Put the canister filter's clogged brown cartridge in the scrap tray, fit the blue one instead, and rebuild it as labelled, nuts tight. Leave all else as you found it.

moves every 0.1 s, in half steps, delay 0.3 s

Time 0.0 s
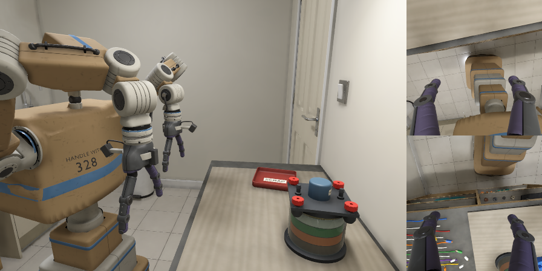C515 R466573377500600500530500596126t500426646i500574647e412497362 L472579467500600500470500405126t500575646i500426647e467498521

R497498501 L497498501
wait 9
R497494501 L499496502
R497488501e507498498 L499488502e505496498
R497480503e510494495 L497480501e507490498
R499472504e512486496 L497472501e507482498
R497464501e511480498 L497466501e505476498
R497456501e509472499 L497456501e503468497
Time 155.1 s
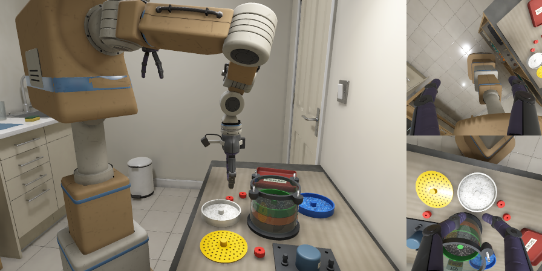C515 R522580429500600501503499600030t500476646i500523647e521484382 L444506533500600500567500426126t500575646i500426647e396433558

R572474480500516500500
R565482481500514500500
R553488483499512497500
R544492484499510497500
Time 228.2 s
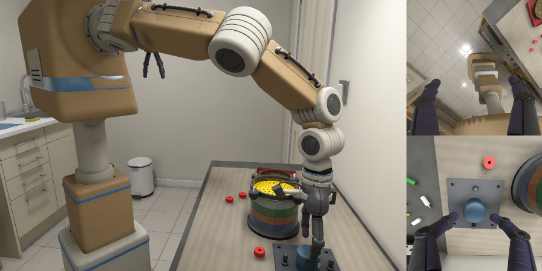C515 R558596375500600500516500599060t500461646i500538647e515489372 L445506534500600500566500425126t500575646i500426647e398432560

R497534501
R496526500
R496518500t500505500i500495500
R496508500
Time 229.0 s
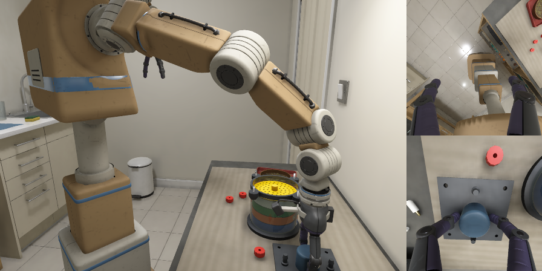C515 R558606375500600500516500599051t500466646i500534647e516497378 L445506534500600500566500425126t500575646i500426647e398432560

Rt500508498i500487497
Rt500516495i500475492
Rt500523493i500467488
hold
Rt500523493i500467489
hold
Rt500522493
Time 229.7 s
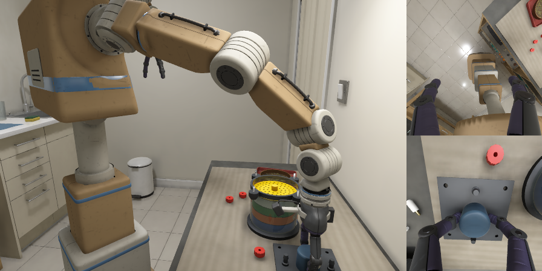C515 R558607375500600500516500599045t500470646i500531646e516498379 L445506534500600500566500425126t500575646i500426647e398432560

R496484500
R496464500
R496436500500502500500
R496408500500504500500
R496394500
R496388500500502500500
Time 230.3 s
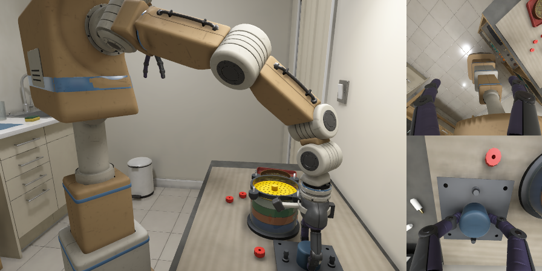C515 R558600375500600500517500599045t500470646i500531646e515492374 L445506534500600500566500425126t500575646i500426647e398432560

R497394509500504500500
R496406522
R495420543
R493436570502502501500
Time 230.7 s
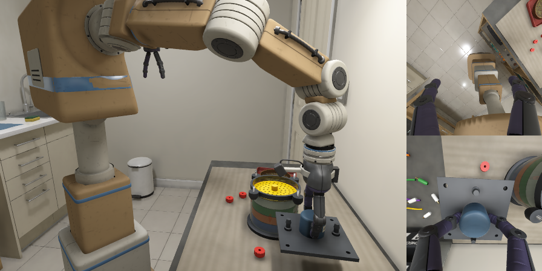C515 R558578375501600500519500598045t500470646i500531646e511481365 L445506534500600500566500425126t500575646i500426647e398432560

R492454591500504500500
R490466601500504500500
R489476598
R492482591501502503500e532488552
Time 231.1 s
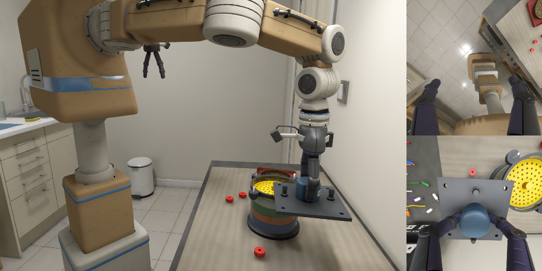C515 R557565389501600500521500598045t500470646i500531646e512478366 L445506534500600500566500425126t500575646i500426647e398432560

R492488580e529484553
R493492570500502500500e524484550
R493502555e521488542
R494510538501502498500e513494533
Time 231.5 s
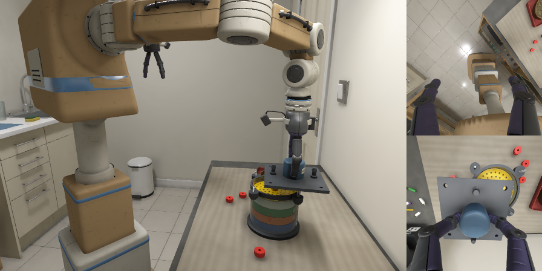C515 R556562409500600500523500597045t500470646i500531646e518476376 L445506534500600500566500425126t500575646i500426647e398432560

R495514524e509502522
R496512511e505504517
R494506504
hold
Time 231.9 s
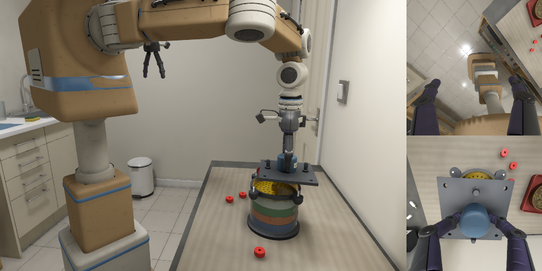C515 R556565418500600500524500597045t500470646i500531646e521475383 L445506534500600500566500425126t500575646i500426647e398432560

hold
hold
hold
R498494499
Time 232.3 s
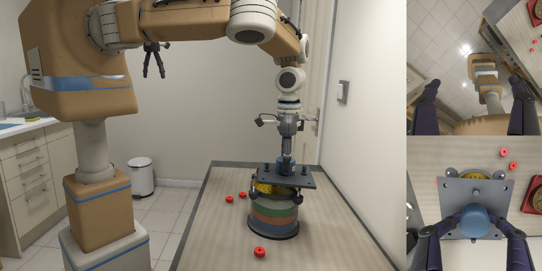C515 R555567419500600500524500597045t500470646i500531646e521475383 L445506534500600500566500425126t500575646i500426647e398432560

hold
hold
hold
R493494502
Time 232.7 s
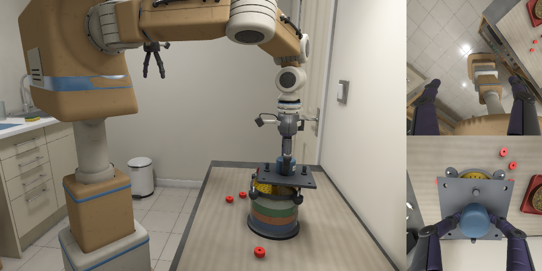C515 R556567418500600500524500597045t500470646i500531646e521475383 L445506534500600500566500425126t500575646i500426647e398432560

R489496502
R487496501
R485496501
R484496503
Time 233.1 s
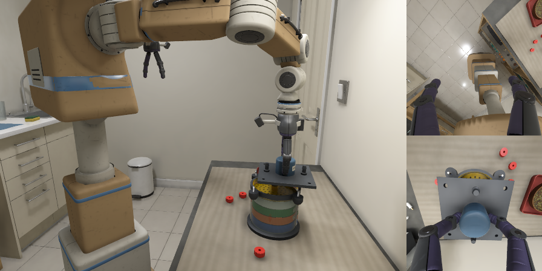C515 R555567419500600500524500597045t500470646i500531646e521475383 L445506534500600500566500425126t500575646i500426647e398432560

R486498503
R486498503
R485496501
R484496503
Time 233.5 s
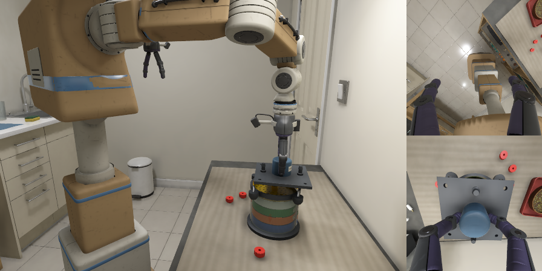C515 R553567419501600500524500597045t500470646i500531646e521476382 L445506534500600500566500425126t500575646i500426647e398432560

R486498503
R489502502
R491504501
R494504500
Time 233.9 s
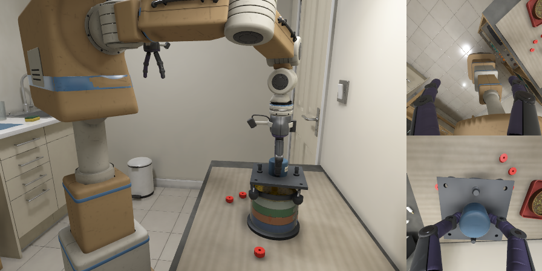C515 R550568420501600500524500597045t500470646i500531646e520476381 L445506534500600500566500425126t500575646i500426647e398432560

R496504500
R496506500
R496506500
R497504501
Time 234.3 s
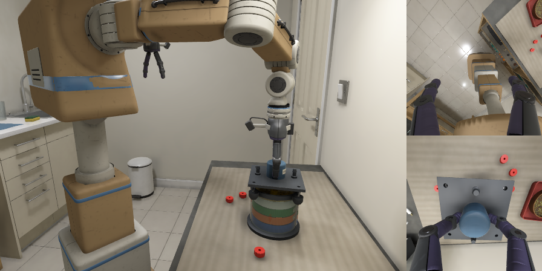C515 R549570420501600500524500597045t500470646i500531646e520477381 L445506534500600500566500425126t500575646i500426647e398432560

R497504501
R496506499
R496506499
R496502500
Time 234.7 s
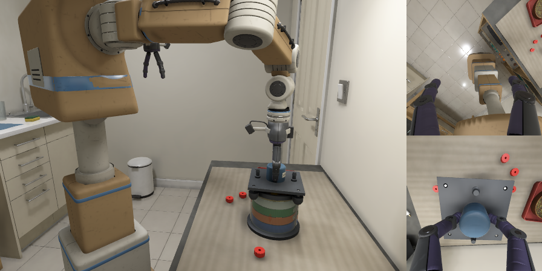C515 R550573420501600500524500597045t500470646i500531646e521478382 L445506534500600500566500425126t500575646i500426647e398432560

R496498500500500500500
hold
hold
R497496501t500511497i500482495
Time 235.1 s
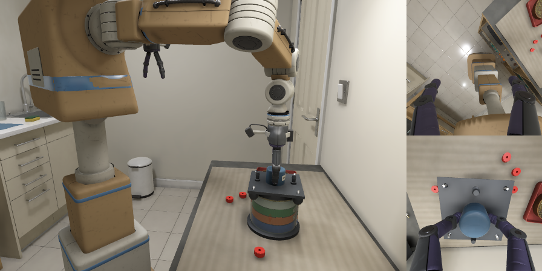C515 R549574420500600500524500597045t500470646i500531646e521479382 L445506534500600500566500425126t500575646i500426647e398432560

Rt500499500i500499500
Rt500498500i500502500
R496492499t500497500i500504500
R496474499t500494500i500507500
R496452499500498500500t500494500i500506500
R493442495500488500500t500496500i500503500
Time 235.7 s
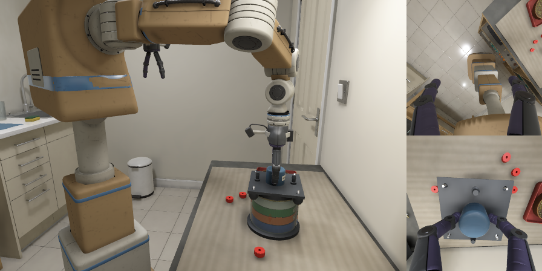C515 R549574420500600500524500597050t500467646i500533647e521479382 L445506534500600500566500425126t500575646i500426647e398432560

R492444488500476500500
R482458468500460500500
R471476447500442500500t500506500i500494500
R462494429500430500500t500512500i500488500
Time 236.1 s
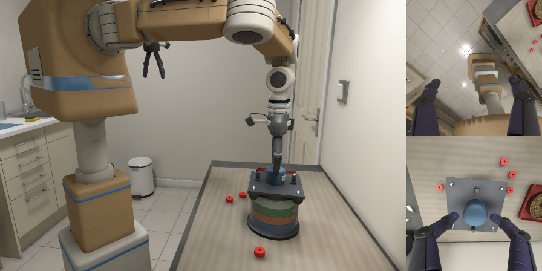C515 R549564419500600501515499599060t500461646i500538647e519475378 L445506534500600500566500425126t500575646i500426647e398432560

R458508423498426499500t500512500i500488500
R461520428498428499500t500504500i500496500
R465530438499432502500t500506499i500490498
R469544446499430502500t500504500i500495500
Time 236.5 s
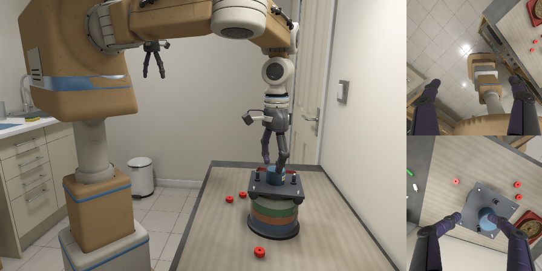C515 R542562405501600501467500594041t500471646i500529647e511476365 L445506534500600500566500425126t500575646i500426647e398432560

R473556452500428500500t500507498i500490497
R478570462501424498500t500501501i500500501
R482580468501420498500t500507498i500490497
R487582478501420498500t500498501i500503502
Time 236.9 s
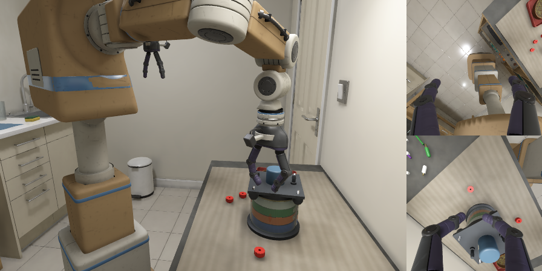C515 R536572393499600500424499565028t500477645i500522646e505478357 L445506534500600500566500425126t500575646i500426647e398432560

R490574488501430498500
R492566493501440498500i500506502
R495556496501448498500
R494544498501460498500
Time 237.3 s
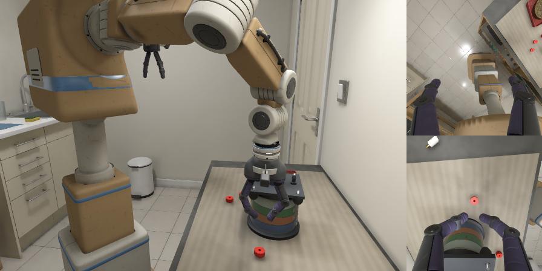C515 R533590387499600500401499514026t500478645i500520646e507481360 L445506534500600500566500425126t500575646i500426647e398432560

R496534499501472498500
R496522499501486498500
R496514500
R497504501
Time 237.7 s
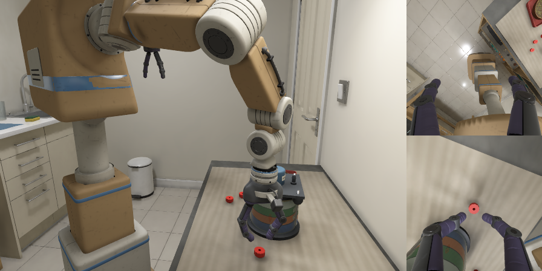C515 R533601386499600500401499483030t500476646i500523647e511485365 L445506534500600500566500425126t500575646i500426647e398432560

hold
hold
hold
hold
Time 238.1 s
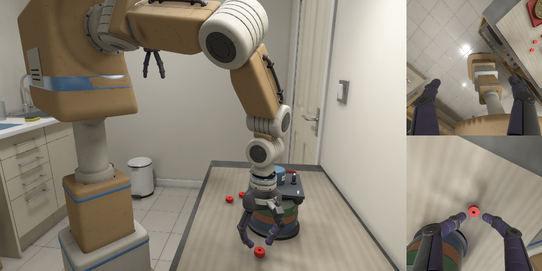C515 R533603387500600500402500482030t500476646i500523647e511486366 L445506534500600500566500425126t500575646i500426647e398432560

R497512501
R500528500
R500528500
R497522501t500505500i500495500
R496510500
Rt500505500i500495500
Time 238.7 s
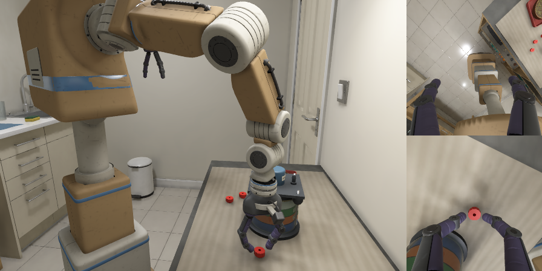C515 R533608387500600500402500482030t500476646i500523647e513489369 L445506534500600500566500425126t500575646i500426647e398432560

Rt500505500i500494500
Rt500502499i500495498
Rt500507497i500488495
Rt500511495i500482492
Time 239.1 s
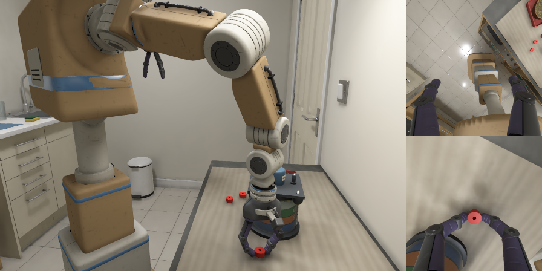C515 R533610387500600500402500482021t500481646i500519647e513490370 L445506534500600500566500425126t500575646i500426647e398432560

Rt500513495i500482493
Rt500513495i500482493
R498492499500496500500
R498474499500480500500i500483493
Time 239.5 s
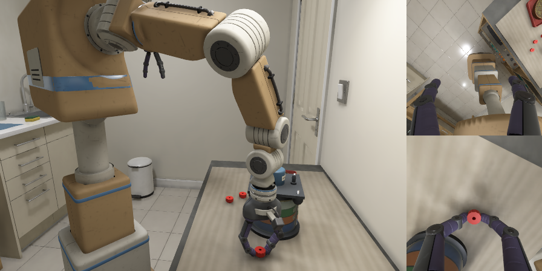C515 R533610387500600500402500482019t500482645i500517646e513490370 L445506534500600500566500425126t500575646i500426647e398432560

R496452500500460500500t500511496i500483494
R496434500500434500500i500484494
R498424499501412498500
R497420501500400500500i500485494
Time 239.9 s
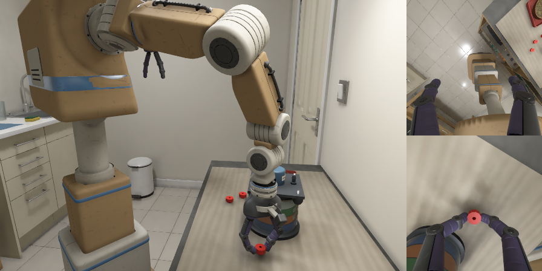C515 R533605387500600500406500467018t500482645i500517646e512487367 L445506534500600500566500425126t500575646i500426647e398432560

R498418506500396500500t500510496
R497420509500398500500
R497422514500398500500i500485495
R496426522498402499500
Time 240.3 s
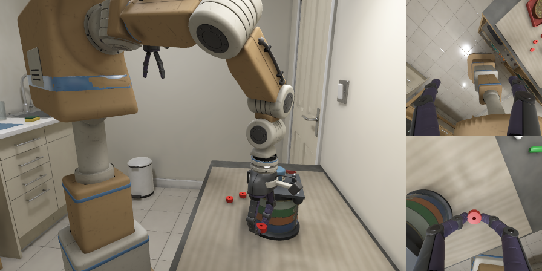C515 R533589387500600500449500414019t500482645i500517646e506480359 L445506534500600500566500425126t500575646i500426647e398432560

R493434530498408499500i500485494
R492446540500412500500
R491460548499418502500
R491474552499430502500
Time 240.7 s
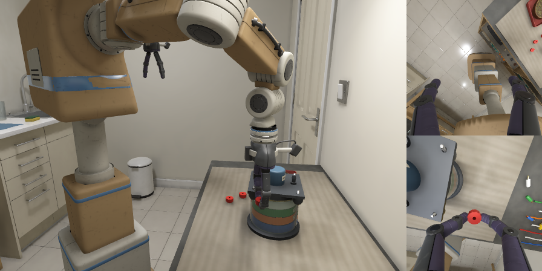C515 R533573391501600500519500402019t500482645i500517646e503478355 L445506534500600500566500425126t500575646i500426647e398432560

R491486552500444500500
R490496543500468500500
R491502535500486500500
R494506521
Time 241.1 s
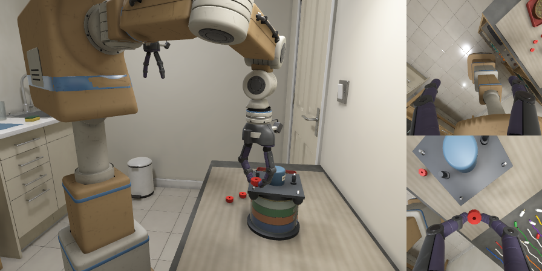C515 R531568402500600500566500425019t500482645i500517646e508478360 L445506534500600500566500425126t500575646i500426647e398432560

R495508509
hold
hold
hold
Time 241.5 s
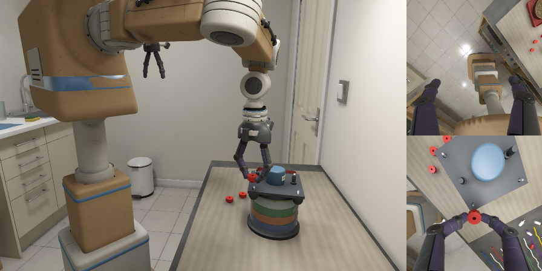C515 R531570407500600499571500429019t500482645i500517646e511478364 L445506534500600500566500425126t500575646i500426647e398432560

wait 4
R499498502
R500500504
R502500507
R504500508
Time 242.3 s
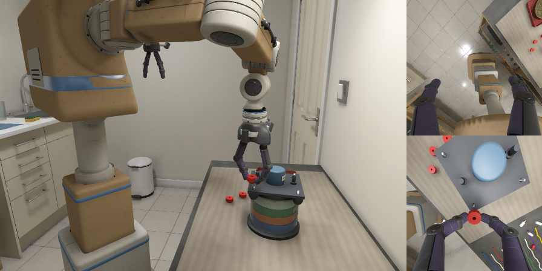C515 R531570407500600500570500429019t500482645i500517646e511478364 L445506534500600500566500425126t500575646i500426647e398432560

R504500508
R504502508
R502502505
R499504502
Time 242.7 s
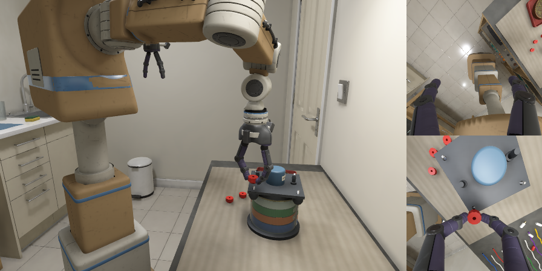C515 R532571409500600500570500429019t500482645i500517646e512479366 L445506534500600500566500425126t500575646i500426647e398432560

R497506501
R497504501
R497502501
R497502501
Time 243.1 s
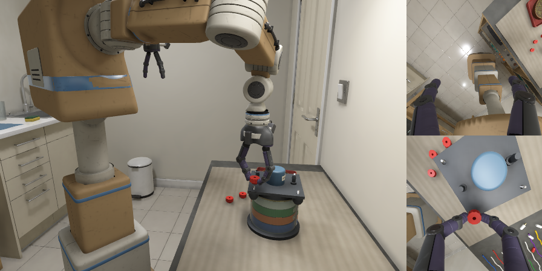C515 R533572410500600500570500429019t500482645i500517646e513479367 L445506534500600500566500425126t500575646i500426647e398432560

R496502500
R496502500
R496502500
R496504499
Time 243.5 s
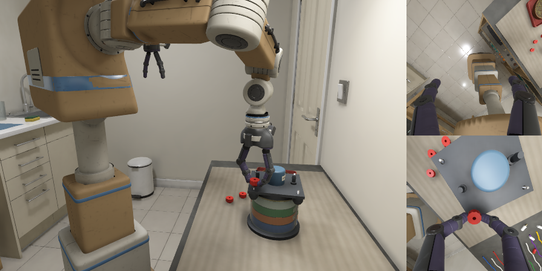C515 R533574410500600500570500429019t500482645i500517646e513479367 L445506534500600500566500425126t500575646i500426647e398432560

R496496499t500512496i500482493
Ri500480493
hold
hold
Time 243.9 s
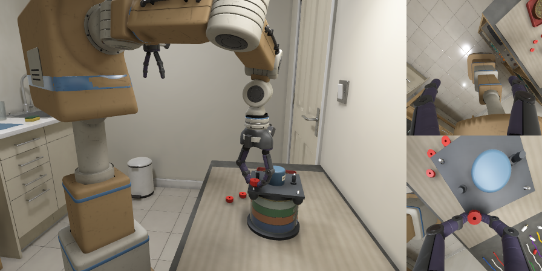C515 R533574410500600500570500429018t500483645i500517646e513479367 L445506534500600500566500425126t500575646i500426647e398432560

Rt500513495i500481492
hold
Rt500510496i500485494
R496490499t500509497i500487495
R496484499t500508498i500488496
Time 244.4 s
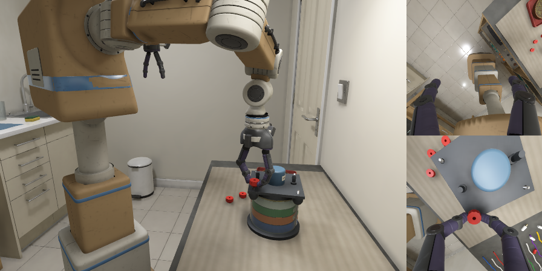C515 R533574410500600500570500429018t500482645i500517646e513479367 L445506534500600500566500425126t500575646i500426647e398432560

Rt500507498i500489496
Ri500490496
R497496501t500506498i500491497
Rt500505498i500493498
